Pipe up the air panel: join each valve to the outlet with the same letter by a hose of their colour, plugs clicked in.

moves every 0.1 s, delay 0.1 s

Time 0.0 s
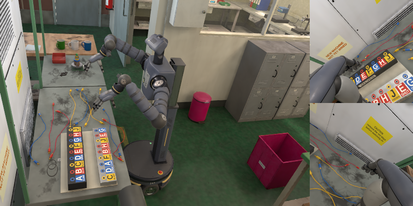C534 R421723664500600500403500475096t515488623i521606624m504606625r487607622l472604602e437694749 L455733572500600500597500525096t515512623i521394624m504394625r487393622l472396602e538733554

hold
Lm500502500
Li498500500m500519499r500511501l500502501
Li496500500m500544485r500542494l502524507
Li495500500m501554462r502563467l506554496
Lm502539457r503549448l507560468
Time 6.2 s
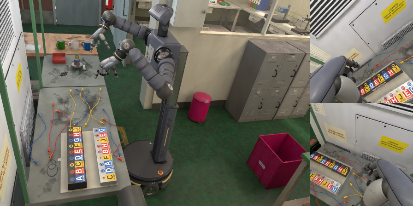C534 R434672647536585461410521462072t515488623i515606624m506544574r490540566l478539559e433653751 L455680572500600500597500525072t515512623i515394624m506456574r490460566l479461560e537680554

R525488474474499475500e495531503
R525482477473500472500e496533502
R522476481472500468500e498533504 Le499501500
R517470486471501465500e500534505
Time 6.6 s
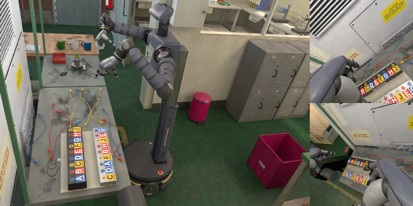C534 R446664635564543437423540449072t515488623i515606624m506544574r490540566l478539559e431666752 L455680572500600500597500525072t515512623i515394624m506456574r490460566l479461560e538679554

R510464492471502462500e501536504
R501460500470503460500e503537504
R490460508470503458500e505538505
R481462516471503455500e507539505
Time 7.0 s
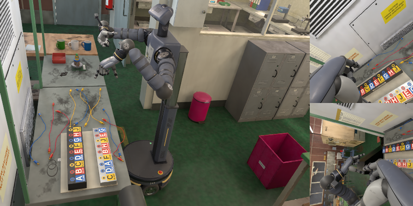C534 R449646633567473431451554432072t515488623i515606624m506544574r490540566l478539559e432681754 L455680572500600500597500525072t515512623i515394624m506456574r490460566l479461560e537680554

R474467522471502452500e509539503
R471474525471499450500
R471483525472495448500
R476494522473491445500
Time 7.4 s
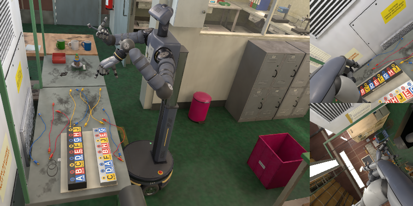C534 R435630643520414454490545411072t515488623i515606624m506544574r490540566l478539559e435698756 L455680572500600500597500525072t515512623i515394624m506456574r490460566l479461560e538680554

R481503519473486443500e514535487
R485513516472483443500e516537482
R486523514471483444500e518536480
R483533514472484445500e520534482
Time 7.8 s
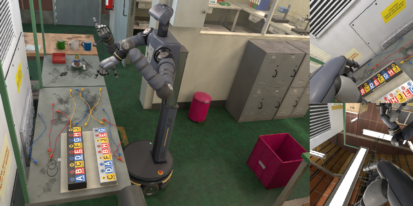C534 R422635652438423485535490407072t515488623i515606624m506544574r490540566l478539559e443717749 L455680572500600500597500525072t515512623i515394624m506456574r490460566l479461560e538680554

R477543516472488446500e523533485
R470556520474494447500e526533489
R464571527478502449500e529532496
R460586536482510451500e531531503
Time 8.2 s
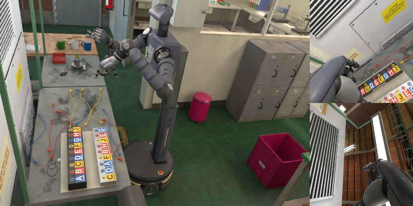C534 R410657659402480492519441422072t515488623i515606624m506544574r490540566l478539559e451727746 L455680572500600500597500525072t515512623i515394624m506456574r490460566l479461560e538680554

R462597545486516453500e533529507
R472603550490519456500e535527510
R485603552494520459500e534523511
R497597552496520463500e532519512
